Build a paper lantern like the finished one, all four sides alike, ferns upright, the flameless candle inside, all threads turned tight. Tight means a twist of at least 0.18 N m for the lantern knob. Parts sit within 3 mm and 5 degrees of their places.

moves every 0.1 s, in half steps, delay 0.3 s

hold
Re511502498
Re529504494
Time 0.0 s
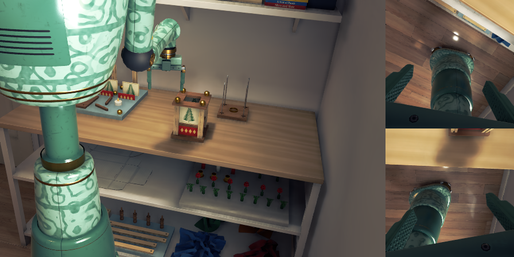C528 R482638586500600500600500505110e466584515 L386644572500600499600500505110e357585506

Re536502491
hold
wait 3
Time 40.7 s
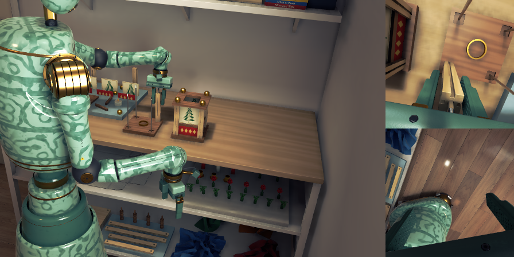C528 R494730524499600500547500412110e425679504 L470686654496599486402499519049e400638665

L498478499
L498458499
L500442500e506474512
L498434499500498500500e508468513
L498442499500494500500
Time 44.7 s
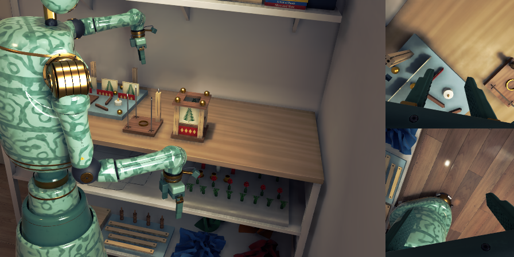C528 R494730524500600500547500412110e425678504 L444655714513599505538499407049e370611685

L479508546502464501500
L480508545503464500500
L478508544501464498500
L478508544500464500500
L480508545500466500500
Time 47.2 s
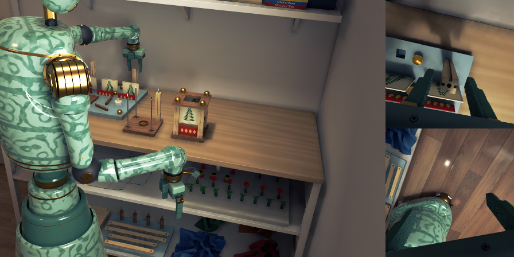C528 R494730524500600500547500412110e425678504 L431680743503599513597500476049e380617682

hold
hold
L500498500
hold
L500498500500500500460
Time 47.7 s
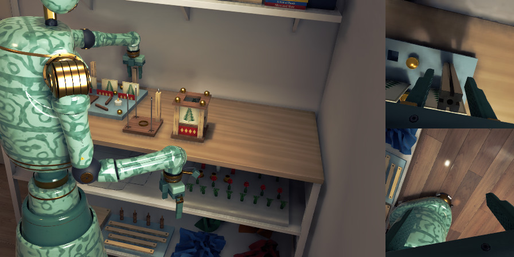C528 R494730524500600500547500412110e425678504 L431688743503599514597500476049e383620681

L500498500500500500460
L500500500500500500460
L501500498500500500490
L501496498500500500490
L500480500500500500490
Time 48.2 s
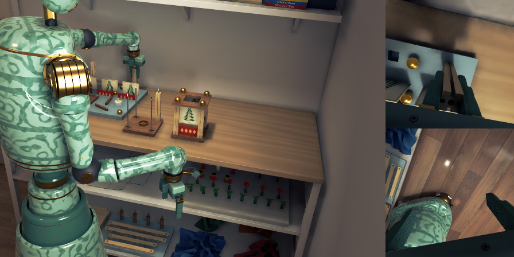C528 R494730524500600500547500412110e425678504 L431688743503599514597500476021e384620680

L498458499
L500440497
L500428493
L505416479
L508410461e463464513
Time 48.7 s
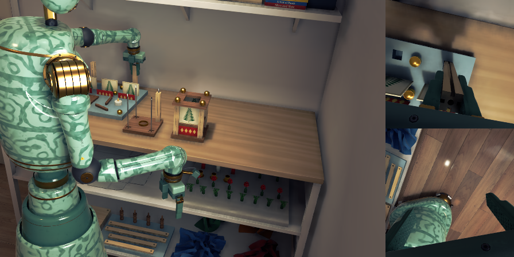C528 R494730524500600500547500411110e425678504 L431680743503599514597501476021e381617682

L515420439
L522436419498498499500
L527456406
L530472398
L529478395
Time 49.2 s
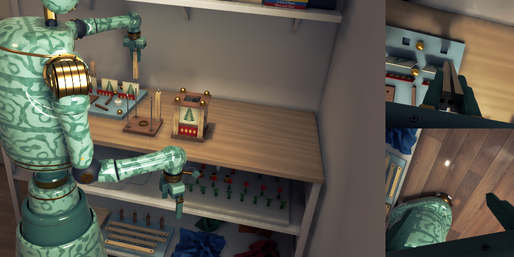C528 R494730524499600500547500411110e425679504 L435658730503599515597500477021e371610685

L529478395
L530480394499498502500
L532480395
L531480396
L530480394
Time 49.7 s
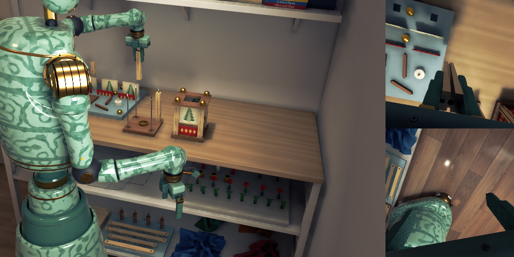C528 R494730524500600500547500412110e425679504 L442652705503599515597500477021e369608685

L530480394497498500500
L530480394
L531478396
L531478396
L529478395498498499500
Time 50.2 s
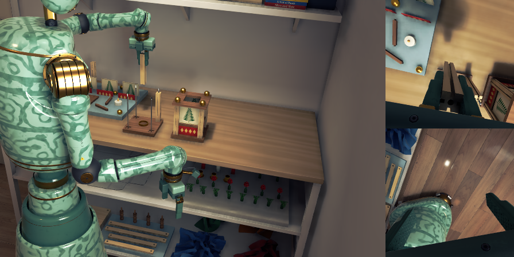C528 R494730524500600500547500412110e425679504 L452646673503599515598500479021e381603684

L528478397
L528480397
L528480400
L525484414e557452460
L519490432e541448463
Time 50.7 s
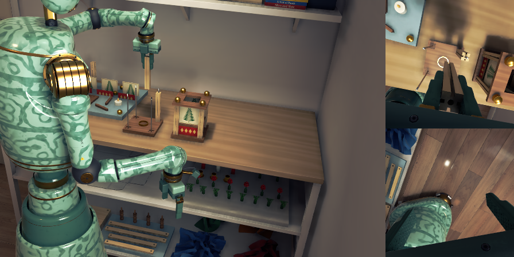C528 R494730524500600500547500412110e425679504 L460640648503599514598500480021e395596679

L511504458e522462476
L505518479
L502514494
hold
hold
